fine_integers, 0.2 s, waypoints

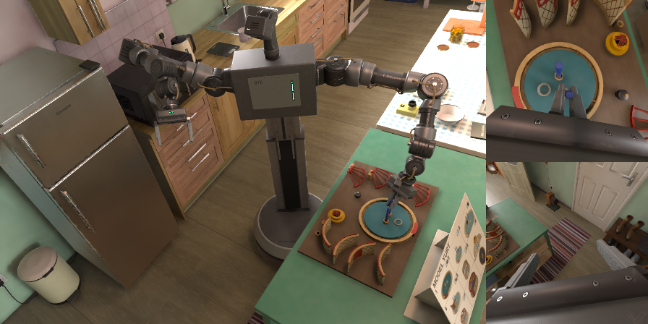R 440 -390 539, 76 14 -63, 35 -91 22, 110. L 441 447 108, 28 -40 -87, -82 -57 -1, 10. Base. Camera 1461 109 1437, -69 -17 -70, -9 98 -15
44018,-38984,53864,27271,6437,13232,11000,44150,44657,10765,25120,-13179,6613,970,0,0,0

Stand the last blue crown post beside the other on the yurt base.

44495,-38476,53707,27178,6335,13133,11000,44312,44871,10567,25111,-13168,6538,0,0,0,0
